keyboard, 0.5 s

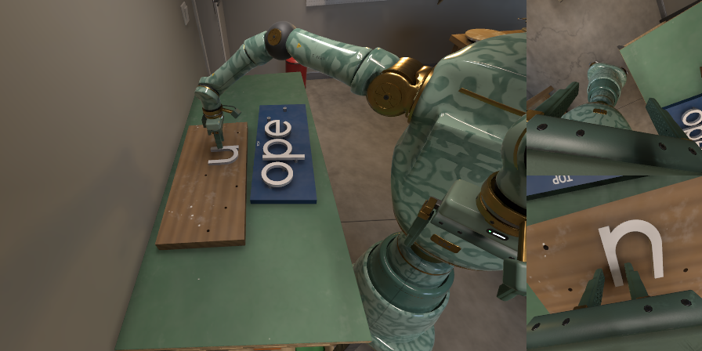R -202 620 772, 0 100 -2, 2 -2 -100, 34. L 251 364 161, 0 100 0, -75 0 66, 110. Base. Camera 698, -4 73 69, 100 6 0

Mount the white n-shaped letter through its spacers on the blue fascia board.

R> a1 f6
